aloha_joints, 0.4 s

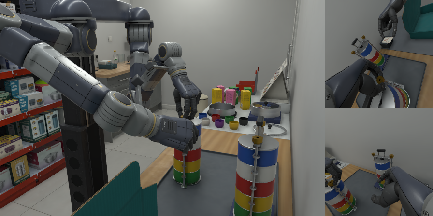R joints 79 95 -125 94 0 35 126, 447 -259 288, -8 71 -70, 98 20 9, 24, tips 15 19 125, 15 74 125, 6 43 74, -10 40 66, -21 39 59. L joints -67 28 31 111 -14 -100 -8, 385 -63 287, -3 3 -100, -82 58 4, 18, tips 16 -31 124, 24 -63 125, 6 -64 125, -10 -43 56, -22 -42 51. Torso joints 780. Base. Camera 660 -882 575, -38 88 -29, 92 39 -2
[-1.176, 0.484, 0.545, 1.944, -0.246, -1.738, -0.132, 0.18, 0.016, -0.031, 0.124, 0.024, -0.063, 0.125, 0.006, -0.064, 0.125, -0.010, -0.043, 0.056, -0.022, -0.042, 0.051, 1.382, 1.658, -2.188, 1.634, 0.001, 0.606, 2.192, 0.25, 0.015, 0.019, 0.125, 0.015, 0.074, 0.125, 0.006, 0.043, 0.074, -0.010, 0.040, 0.066, -0.021, 0.039, 0.059, 0.780, 0.000, 0.000, 0.000]

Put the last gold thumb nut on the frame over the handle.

[-0.947, 0.580, 0.557, 1.809, 0.182, -1.924, -0.825, 0.03, 0.016, -0.044, 0.121, 0.023, -0.056, 0.123, 0.006, -0.057, 0.123, -0.010, -0.043, 0.056, -0.022, -0.042, 0.051, 1.382, 1.657, -2.188, 1.634, 0.000, 0.605, 2.191, 0.25, 0.015, 0.020, 0.124, 0.015, 0.074, 0.125, 0.006, 0.043, 0.074, -0.010, 0.040, 0.066, -0.021, 0.039, 0.059, 0.781, 0.000, 0.000, 0.000]
